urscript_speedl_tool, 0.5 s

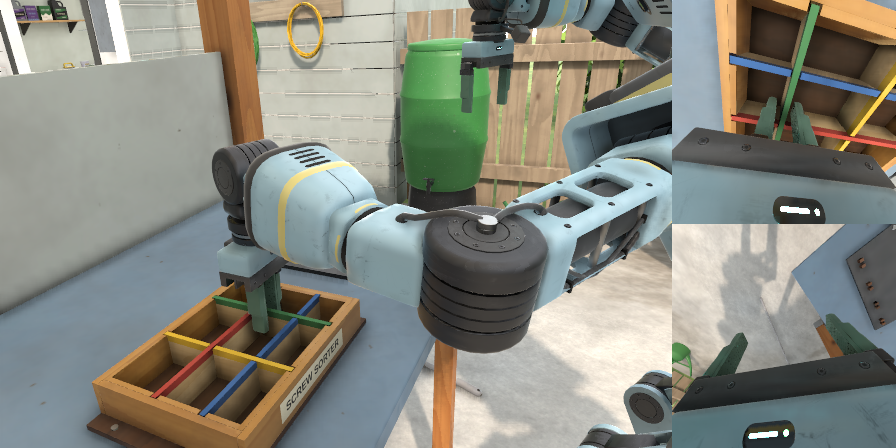R 302 168 1030, 0 100 0, -78 0 -63, 110. L -116 368 569, -1 100 0, -44 -1 -90, 22. Base. Camera 1207, -2 38 92, 100 6 0

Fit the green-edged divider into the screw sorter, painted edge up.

speedl(in_tool([0.000, 0.000, 0.000, 0.00, 0.00, 0.00]), a=5) # right
rq_move(0) # right
speedl(in_tool([0.000, 0.000, -0.042, 0.00, 0.00, 0.00]), a=5) # left
rq_move(204) # left
set_base([0.000, 0.000, 0.000])
